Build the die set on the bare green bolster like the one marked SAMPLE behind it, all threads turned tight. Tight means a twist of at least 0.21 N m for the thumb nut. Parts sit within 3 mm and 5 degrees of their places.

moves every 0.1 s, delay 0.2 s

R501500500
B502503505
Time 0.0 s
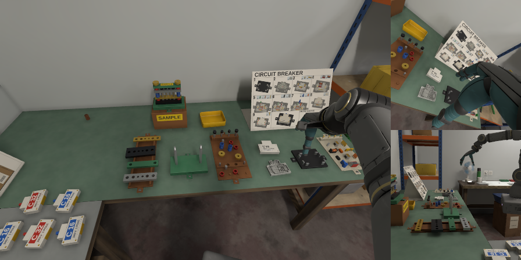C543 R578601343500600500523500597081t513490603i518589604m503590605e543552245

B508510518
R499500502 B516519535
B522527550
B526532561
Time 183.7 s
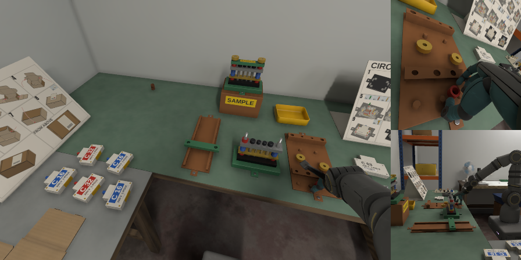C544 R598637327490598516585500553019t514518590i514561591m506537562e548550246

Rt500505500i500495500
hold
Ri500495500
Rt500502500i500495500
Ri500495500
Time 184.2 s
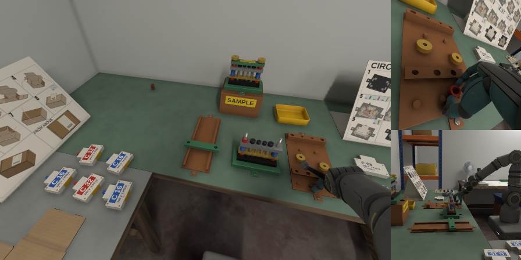C544 R598637327490598516585500553013t514522591i514557591m506537562e548550246

Rt500502500i500495500
Rt500499500i500499500
Rt500502499i500498499m500500499
Rt500503498i500498498m500500497
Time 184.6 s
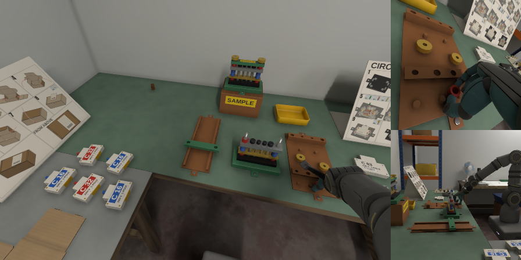C544 R598637327490598516585500553009t514523591i515552592m506537562e548550246

Rt501505498i501496498
Rm500500497
Rm500500497
hold
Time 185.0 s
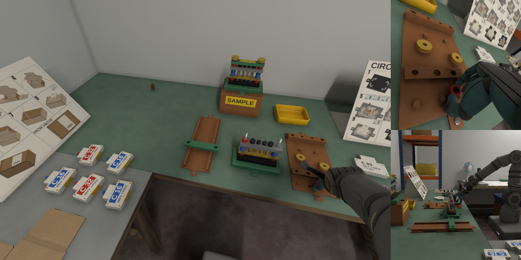C544 R598637327490598516585500553008t515524590i515552591m506537560e548550246

Rm500500497
hold
hold
R500491501500499500500i500495498m500501498
R498482503500498499500
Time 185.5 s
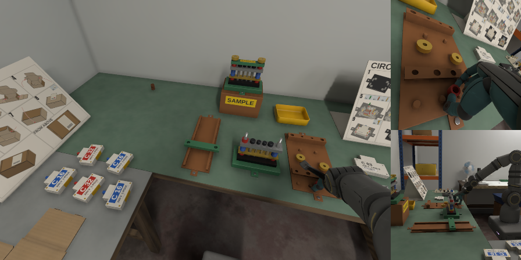C544 R598637327490598516585500553007t515525590i515552592m506537556e548550246

R491468507500493499500
R483459513500487500500
R475455518501482500500
R470456522501479500500
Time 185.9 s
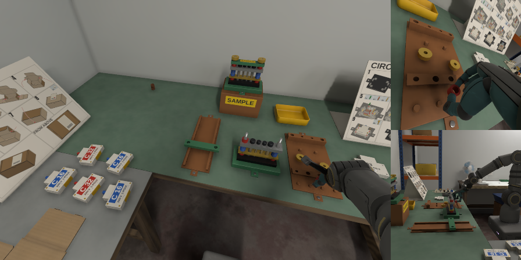C544 R596630329490598515583499556008t515525590i515552592m506538554e548550243

R468460524501477500500
R467464524501476500500
R467468524501476500500
R467471525501476500500
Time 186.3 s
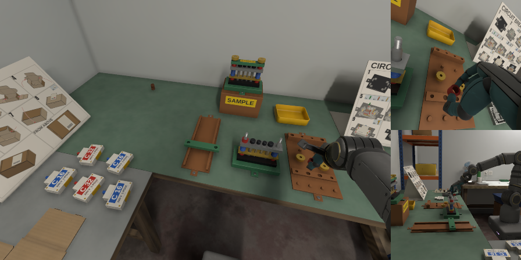C544 R586615336487598513566499575008t515525590i515552592m506538554e550551237

R468474525501476499500
R468477524501476499500t499502499i501495498
R471483521501479500500
R476490518501483500500
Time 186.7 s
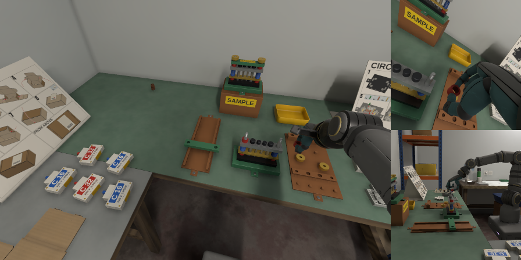C544 R574606344484598510543497590008t515525590i515552592m506538554e553551239

R484499513500488500500
R491505507500493500500
R497507503
hold
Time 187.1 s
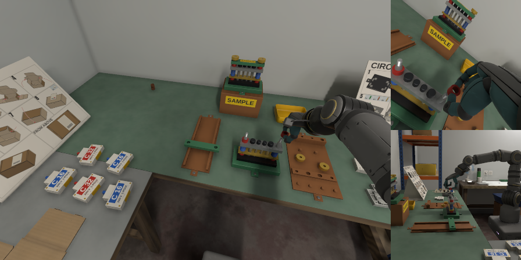C544 R567603349483598507524497597008t515525590i515552592m506538554e554551243

hold
hold
hold
R501506500
R501512499e504500499
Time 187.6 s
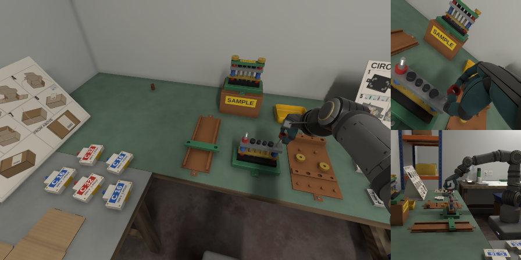C544 R566604350483598507523497597008t515525590i515552592m506538554e553551244

R501519499
R500522500
R500522500
R501519500
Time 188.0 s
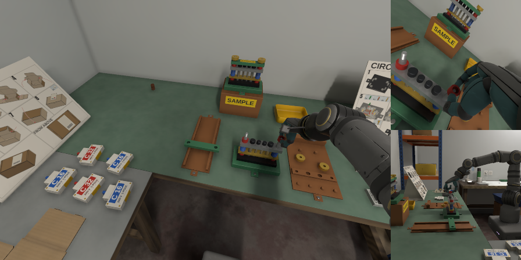C544 R567608350483598507523497597008t515525590i515552592m506538554e555550245

R501513500
hold
hold
hold
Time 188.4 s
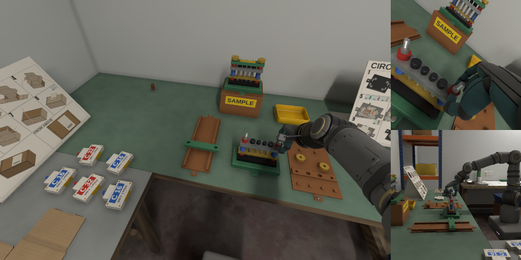C544 R567614350483598507523497597008t515525590i515552592m506538554e555550246

hold
Rt499501500i500497499
Rt501500500i500499500
Rt500499500i500501500
Rt500498500i500502500
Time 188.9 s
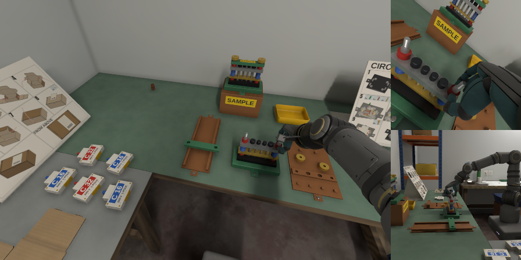C544 R567614350483598507523497597008t515524590i515552592m506538554e554550246

Rt499497500i500503500
R500498501t500497500i500503500
R500492501t499494500i499507499m500499503
R500484500t499497500m500499505
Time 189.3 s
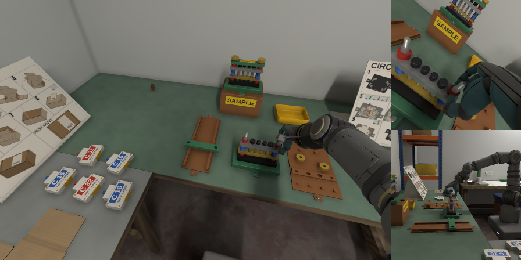C544 R567614350483598507523497597012t514522591i515555592m506538554e554550246

R501473500m500499506
R501465500i500501500m500500505
R501467500
R501474500
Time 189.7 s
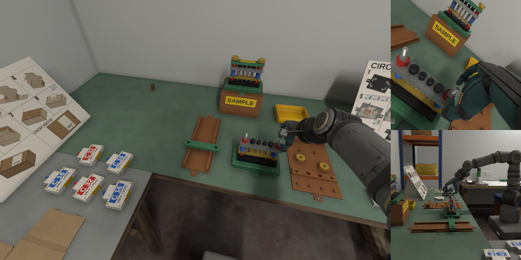C544 R567608350483598507523497597018t514518591i514561591m506537559e555550245

R500484501m499500501
hold
hold
R501500500
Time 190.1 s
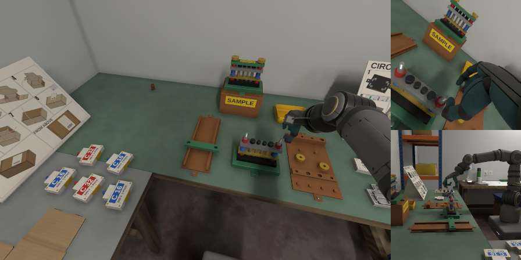C544 R567599350483598507523497597018t514518591i514561591m505537562e555550244

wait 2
Rt500499501i500501502m500500501
Rt501495506i499507508m500500510
Rt501485513i501517513m499508527
Rt501476512i502523511m499532540
Rt500477506i504519505m499551532
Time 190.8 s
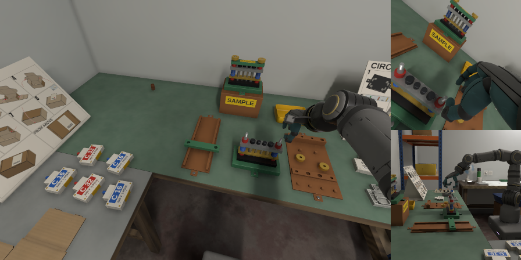C544 R567599350483598507523497597020t514517592i514563594m505536564e555550244

Rt498485501m500539518
Ri502504499m500524502
Rt499497499m500511499
hold
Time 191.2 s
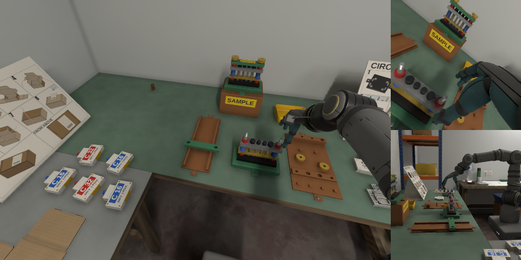C544 R567599350483598507523497597078t514492604i517587605m504578606e555550244

Rt500499500
hold
R499499501t500508501i500497501m500496500
R494497502t500514501i500492501m500491500
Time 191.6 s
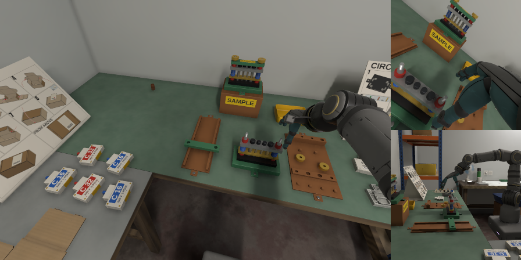C544 R567599350483598507523497597081t513489603i517589604m504589605e555550244

R487496504500500499500t500516501i500488501m500487500
R474499508499500498500t500513500i501488500m500487500
R461504512499500496500t500512500i501490499m500488500
R450510515498500496500t500506500i500490500m500489500
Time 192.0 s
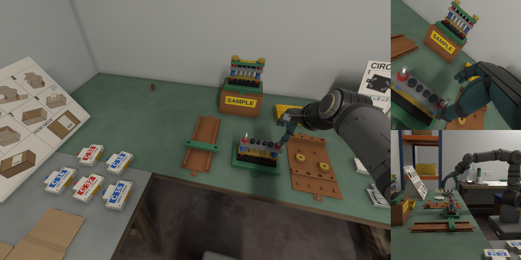C544 R564598350483598507523497597063t513503604i517579606m504579605e554550244

R444515517498500495500t500505500i500495500m500495500
R441519517498500496500i500495500m500495500
R441521517498500496500t500503500i500499500m499500500
R442522517498500496500t500507500i500496500m500499500
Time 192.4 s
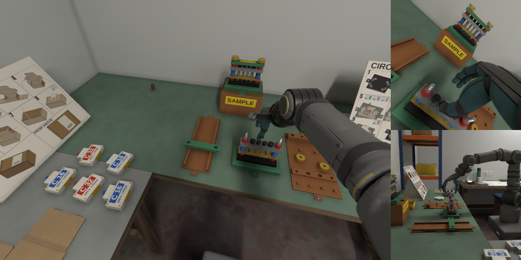C544 R548602355489599505523498597044t513512604i518569605m504568605e551550248

R442524517498500495500t499500500i500499500
R442526517498500495500t500504500i500496500m500497500
R444527516499500496500t500497500i500499500m500499500
R448527515499500497500t500498500m500499500
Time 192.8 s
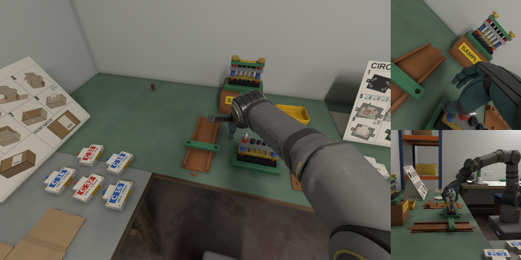C544 R528610361495600502523499597038t513515604i518566605m503567605e545550257

R455527513499500497500i500501500
R467523510
R479518506499500498500
R490510503
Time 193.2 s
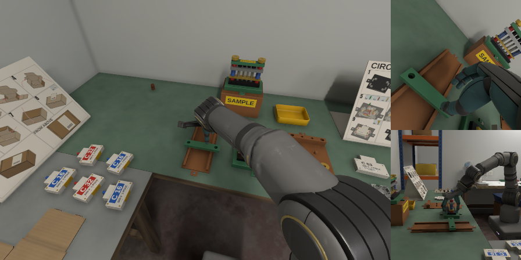C544 R510619366499600500523500597039t513514604i518565605m503565605e537553268

R497505501
hold
hold
hold
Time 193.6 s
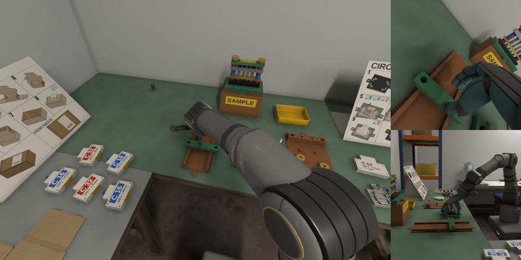C544 R506623367500600500523500597039t513513604i518565605m503565605e534555271

R501507500
R501516500
R500522500
R501521500501499501500
R501514500
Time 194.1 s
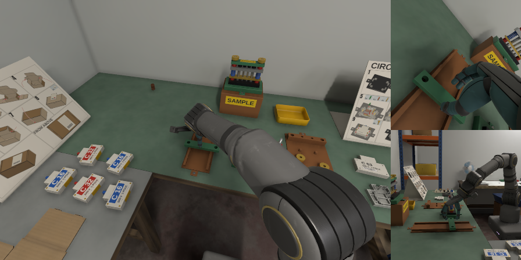C544 R506625367500600500523500597039t513513604i518565605m503565605e533555272

hold
R500502500500500500500
hold
hold
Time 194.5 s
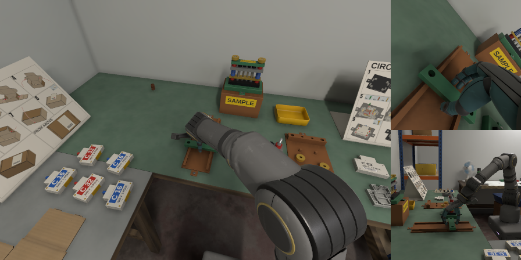C544 R506631367500600501523499597039t513513604i518565605m503565605e533555273

R501499500
hold
hold
R501499500
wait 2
R501499500t500505500i500495500m500495500
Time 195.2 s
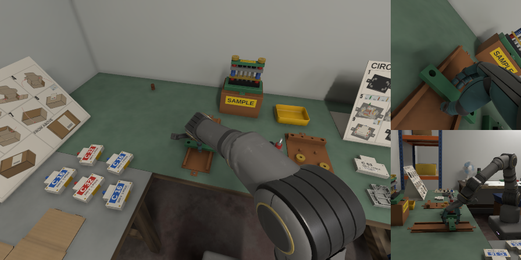C544 R506631366500600500523500597039t513513604i518565605m503565605e532555273

hold
Rt500505500i500495500
Rt500504500i500495500m500495500
Rt500504500i500495500m500495500
Rt500504500i500495500
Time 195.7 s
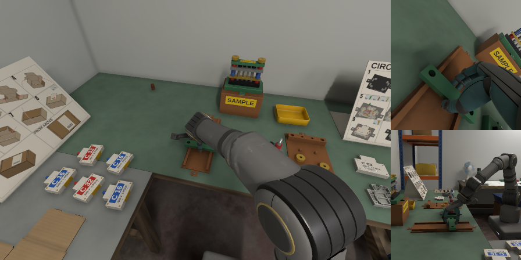C544 R506631366500600500523500597030t513518605i518560605m503561605e533555273

Rt500499500i500499500
Rt500507498i500495498
Rt501514496i500491497m500496498
Rt502520494i499488496m500495498
Rm500495498
Ri499488497m500494498
hold
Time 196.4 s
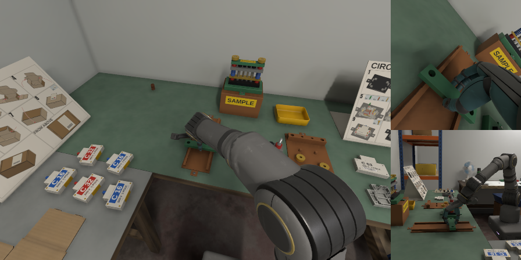C544 R506631366500600500523500597023t513521604i518556605m503557605e532555273

hold
R501491500
R502481499
R506464499
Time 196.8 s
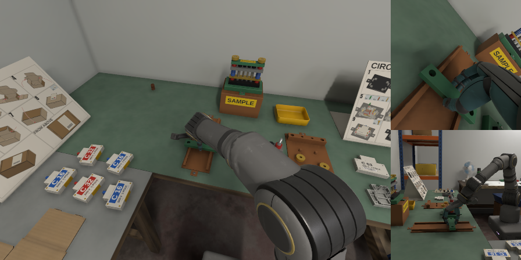C544 R506631366500600500523500597023t513521604i517556605m503557605e532555273

R511451497
R520442494
R528441491
R538445489
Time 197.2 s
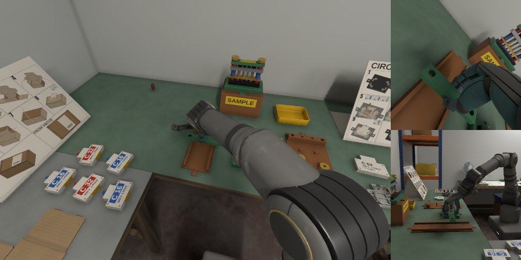C544 R508619366500600501523499597023t513521604i517556605m503557605e535554270

R546451487
R553459485
R558466483
R562476481
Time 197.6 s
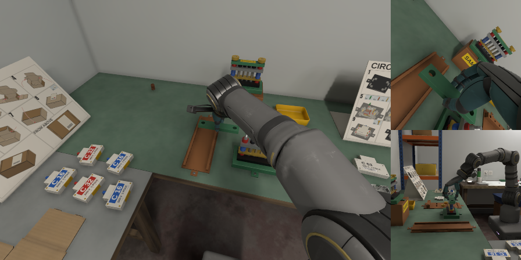C544 R521601362500600501523499597023t513521604i517556605m503557605e541551262

R563486481
R560499482
R553509485
R536516490e510501488
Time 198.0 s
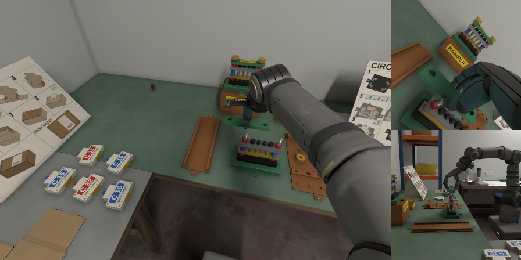C544 R542594356500600501523499597023t513521604i517556605m503557605e547549253

R520518494
R508514498t501518495
hold
hold
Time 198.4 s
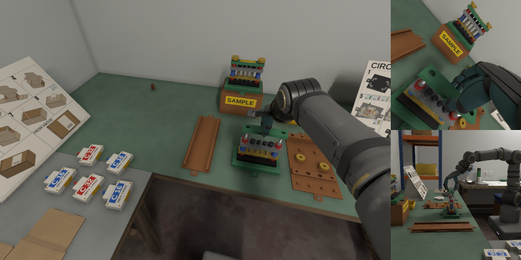C544 R552600352500600501522500597023t513521604i517556605m503557605e550550248

R500499500
hold
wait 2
R501501500499500501500
R501505500
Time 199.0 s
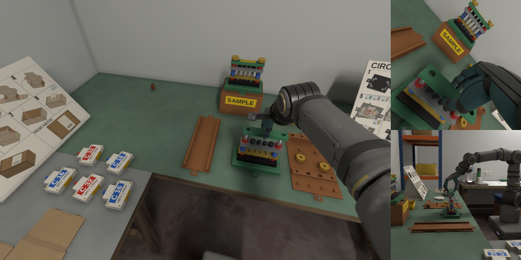C544 R553601352500600500522500597023t513521604i517556605m503557605e551550247

R501510501499499502500
R500514501
R500516500
R501515500
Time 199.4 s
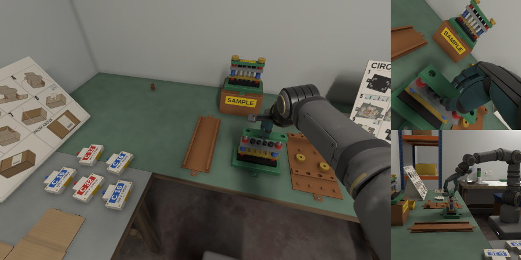C544 R553603352498600499522501598023t513521604i517556605m503557605e550550248

hold
R501504500
hold
hold
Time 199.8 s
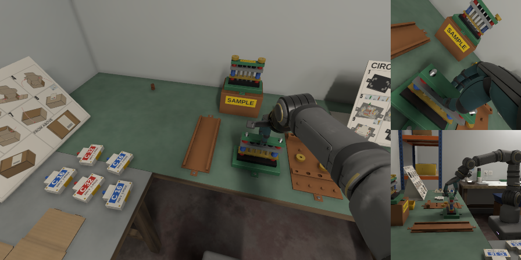C544 R553608352498600499521501598023t513521604i517556605m503557605e550550249

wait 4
R500499500
hold
hold
R500500500t500509498i500493498m500497499
Rt500499500i500499500m500499500
Ri500501500m500501500
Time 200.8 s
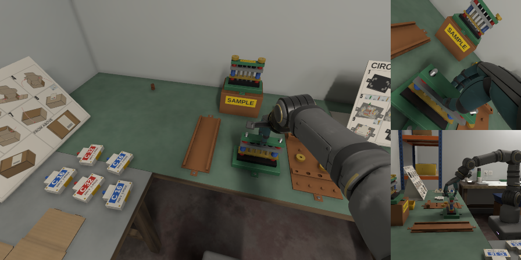C544 R553608352498600499522501598023t513521604i517557605m503557605e550550249

Rt500499500i500502500m500502500
Rt500499500i500502500m500503500
R501498500t500498500i500503500m500503500
R501491501t500495500i500506500m500505500
R501483501i500505500
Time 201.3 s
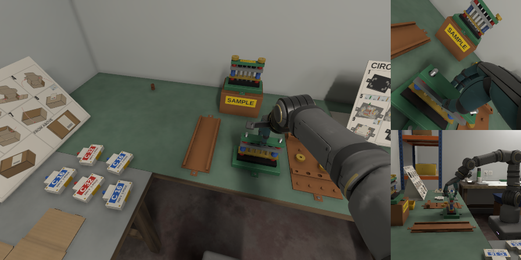C544 R553608352498600499522501598028t512519604i517559606m503559605e550550249

R501478500
R501478500
R500484500
hold
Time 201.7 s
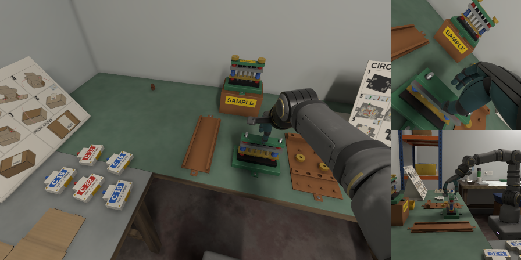C544 R553604352498600499521501598037t512515604i517564606m503564605e550550248

hold
hold
hold
Ri500501500
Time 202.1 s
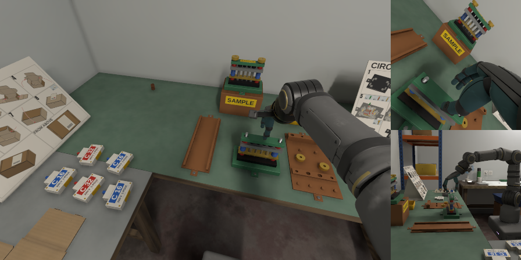C544 R553600352498600499522501598038t512514604i517565606m503564605e550550248

Rt500494501i499507501m501493497
Rt500485501i497516501m501481483
Rt500479500i496521499m502474468
Rt501481498i497517497m501480464
Ri498509497m501491474
Rm500498489
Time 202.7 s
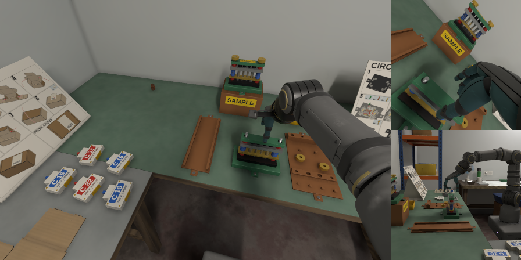C544 R553600352498600499522501598051t512498605i514583606m504541582e550550248

Rm500500495
hold
R502496500t500505501i500495501
R505490500500499500500t500510501i500489501
R513488501500497500500t500513501i500488500
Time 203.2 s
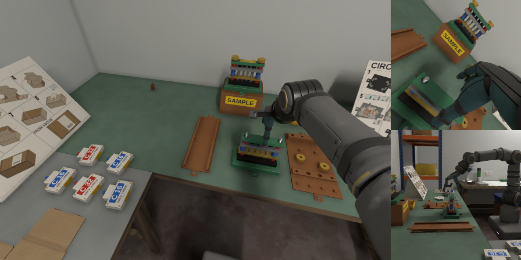C544 R553600352498600499522501598059t513490603i513587605m505537563e550550248

R526491501500493499500t500513500
R539501502500489499500t500511500i500493499
R549512502501485499500t499511500
R554523502501484500500t500505500i500495500
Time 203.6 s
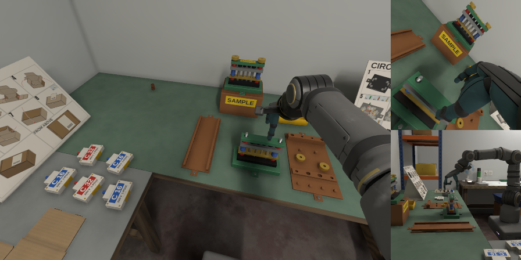C544 R556597352498600499518501598040t513503605i513573606m505537563e551550248

R556530502501484499500t500503500i500495500
R555535501501484499500t500498500i499499500
R553537501501484499500t500504500i500495500m500500499
R547538501501486499500t500501500i500499500m501500500
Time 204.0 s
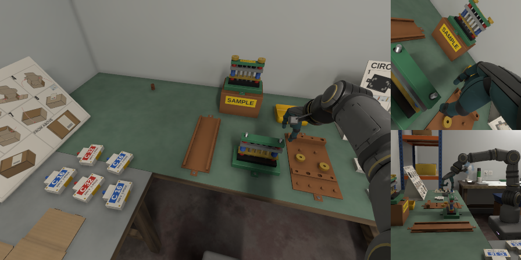C544 R573603353499600499501501600028t513511605i513568605m505537563e550550254

R539537502501488499500t500504500i500495500
R527533502501492499500t500501500i500501500
R515526501i500501500
R507518500500498500500
